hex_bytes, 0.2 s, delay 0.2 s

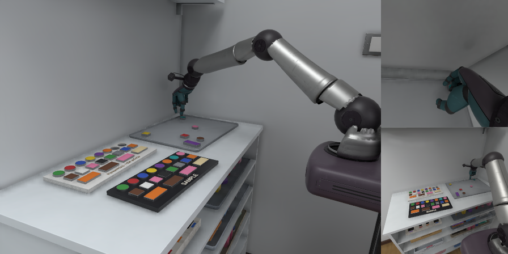R -40 304 1356, 0 100 0, -50 0 87, 23, tips 16 20 124, 15 74 126, 6 43 74, -10 40 66, -21 39 59. Base. Camera 362, 1 27 96, 100 -5 0

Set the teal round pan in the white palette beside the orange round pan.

78489C8577F881A866C03800800800800800800800800800800800800800800800800800800
